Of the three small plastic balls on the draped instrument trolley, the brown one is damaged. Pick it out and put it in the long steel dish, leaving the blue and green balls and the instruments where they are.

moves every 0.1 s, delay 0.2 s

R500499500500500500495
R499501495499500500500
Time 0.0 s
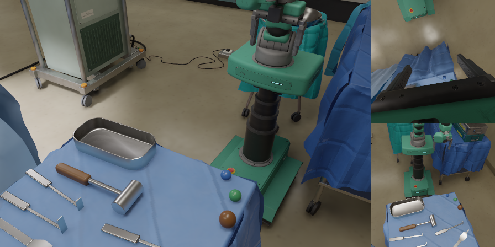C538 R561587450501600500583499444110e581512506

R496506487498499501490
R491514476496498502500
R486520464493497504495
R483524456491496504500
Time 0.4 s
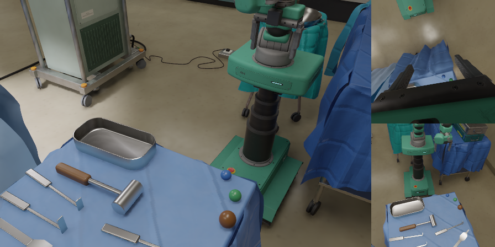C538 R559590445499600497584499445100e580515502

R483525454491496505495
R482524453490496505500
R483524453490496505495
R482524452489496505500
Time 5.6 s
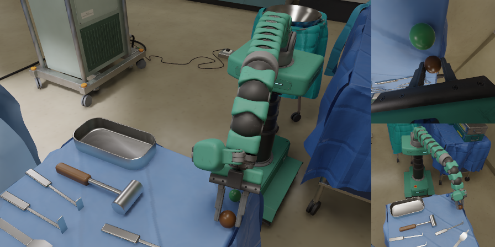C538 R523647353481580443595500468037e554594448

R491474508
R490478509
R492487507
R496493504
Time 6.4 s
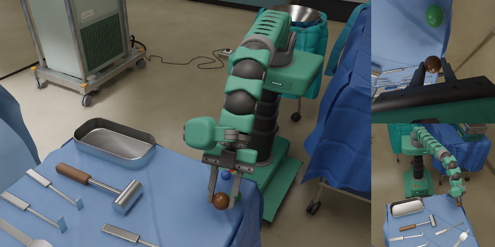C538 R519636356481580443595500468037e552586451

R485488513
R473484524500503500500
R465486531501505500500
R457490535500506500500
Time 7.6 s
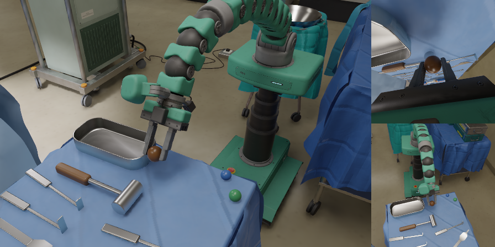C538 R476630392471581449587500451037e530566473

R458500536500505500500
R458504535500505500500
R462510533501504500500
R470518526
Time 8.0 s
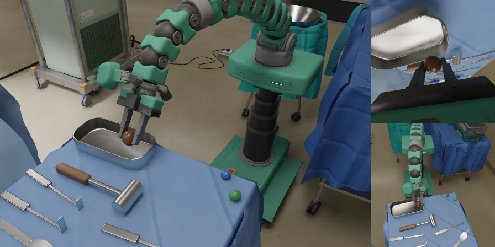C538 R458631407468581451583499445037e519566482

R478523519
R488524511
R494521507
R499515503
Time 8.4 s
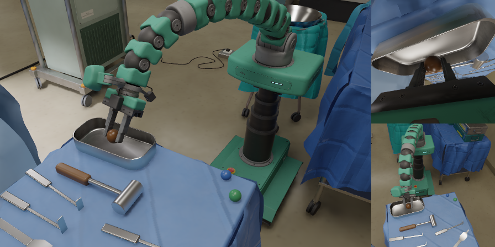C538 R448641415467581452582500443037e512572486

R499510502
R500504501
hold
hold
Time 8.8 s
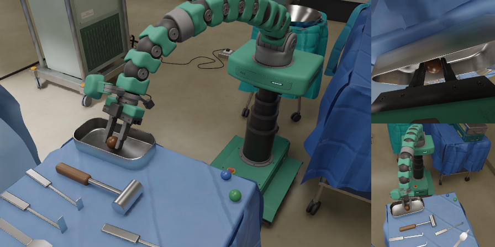C538 R447647416467581452582500443037e511574486

hold
hold
R500498501500500500522
hold
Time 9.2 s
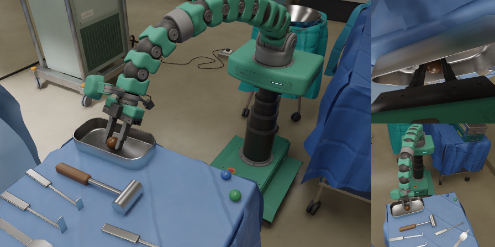C538 R447647416467581452582500443037e511574486

hold
R501499500
R501494501
R501485502
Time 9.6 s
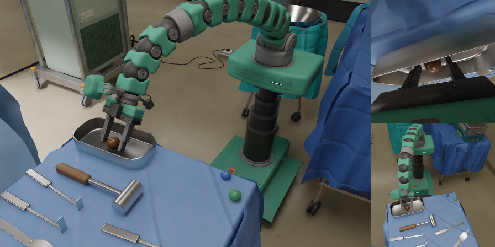C538 R447647416467581452582500443059e511574486

R502472504
R504459505
R505450507499500500512
R506448509500500500500
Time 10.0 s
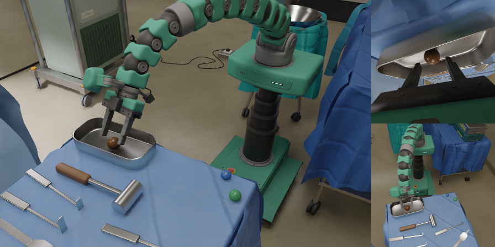C538 R448637417467581452582500443059e513568488

R506457508500500500540
R505468506500500500539
R503482504
R501492501
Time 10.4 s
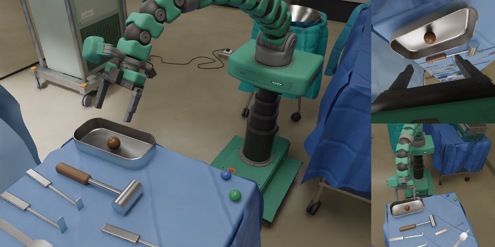C538 R450619421467581452582500443110e516556492

hold
hold
R501499501
hold
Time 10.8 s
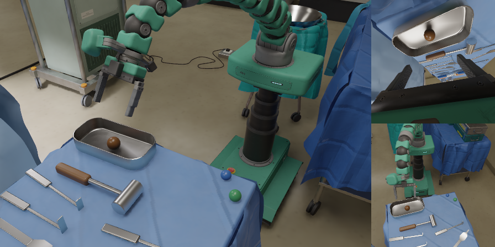C538 R450617421467581452582500443110e516555493

hold
hold
hold
hold
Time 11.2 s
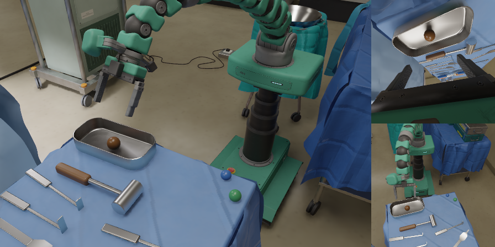C538 R450617421467581452582500443110e516555493

hold
hold
hold
hold
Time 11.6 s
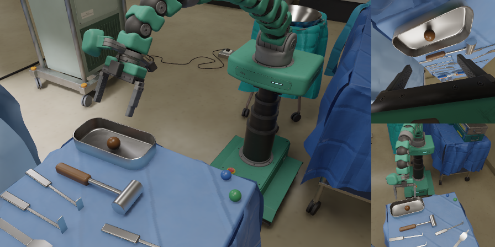C538 R450617421467581452582500443110e516555493

hold
hold
hold
hold
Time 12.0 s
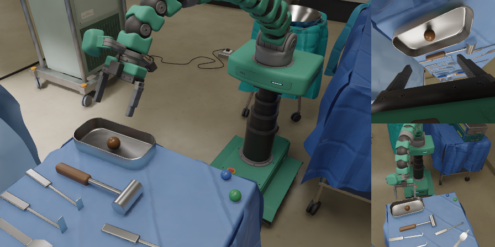C538 R450617421467581452582500443110e516555493

done
